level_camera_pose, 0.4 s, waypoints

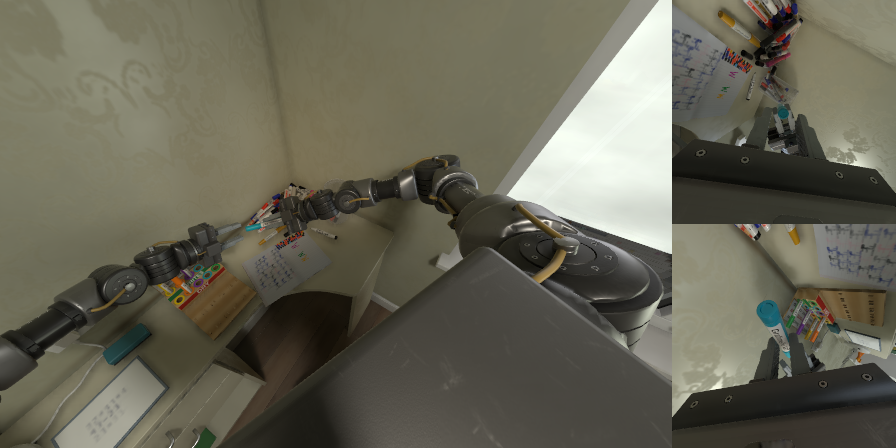R -221 560 478, -91 41 0, 29 63 -72, 15. L -302 539 424, 57 35 75, -1 -90 43, 34. Base. Camera 758, 0 76 65, 100 0 0
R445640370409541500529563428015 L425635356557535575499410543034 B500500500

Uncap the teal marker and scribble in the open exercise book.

R445640370409541500529563428000 L433637362557534575499410543034
